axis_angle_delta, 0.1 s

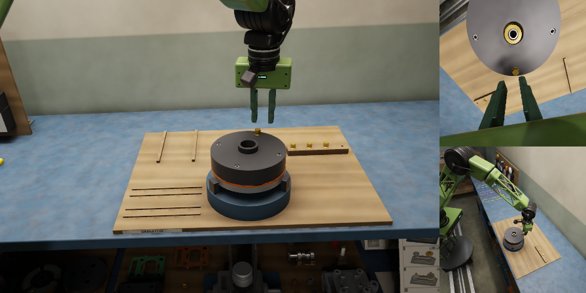R 891 -108 151, 0 0 -100, -36 93 0, 25. Base. Camera 218 -441 538, 71 48 -51, 54 -84 -4

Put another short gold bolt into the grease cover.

position: 2.2 -0.5 -0.4; rotation: 0.00 0.00 1.00 17.0; gripper: 2.5
base: 0.0 0.0 0.0
